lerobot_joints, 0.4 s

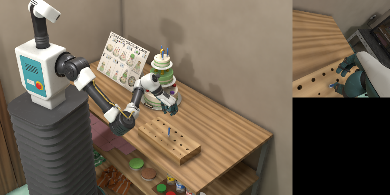R joints -9 50 117 13 -99 87, 356 -499 192, 0 0 -100, 30 -96 0, 21, tips 15 29 124, 24 65 125, 7 65 125, -10 40 66, -22 39 59. Torso joints 446. Base. Camera -1126 -1283 1443, 70 44 -57, 53 -85 0
{"j1.pos": -8.5, "j2.pos": 50.1, "j3.pos": 116.7, "j4.pos": 12.5, "j5.pos": -98.9, "j6.pos": 87.3, "grip.pos": 22, "thumb_x.pos": 14.8, "thumb_y.pos": 28.8, "thumb_z.pos": 124.2, "index_x.pos": 23.8, "index_y.pos": 65.1, "index_z.pos": 125.3, "middle_x.pos": 6.5, "middle_y.pos": 64.6, "middle_z.pos": 125.0, "ring_x.pos": -9.8, "ring_y.pos": 39.9, "ring_z.pos": 65.9, "little_x.pos": -21.6, "little_y.pos": 38.9, "little_z.pos": 59.4, "t1.pos": 446.4, "forward.pos": 0.0, "left.pos": 0.0, "turn_left.pos": 0.0}

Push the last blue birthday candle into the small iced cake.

{"j1.pos": -18.2, "j2.pos": 53.2, "j3.pos": 113.3, "j4.pos": 12.7, "j5.pos": -89.9, "j6.pos": 95.7, "grip.pos": 22, "thumb_x.pos": 14.9, "thumb_y.pos": 28.7, "thumb_z.pos": 124.2, "index_x.pos": 23.8, "index_y.pos": 65.2, "index_z.pos": 125.3, "middle_x.pos": 6.5, "middle_y.pos": 64.7, "middle_z.pos": 124.9, "ring_x.pos": -9.8, "ring_y.pos": 39.8, "ring_z.pos": 65.9, "little_x.pos": -21.6, "little_y.pos": 39.2, "little_z.pos": 59.6, "t1.pos": 446.4, "forward.pos": 0.0, "left.pos": 0.0, "turn_left.pos": 0.0}
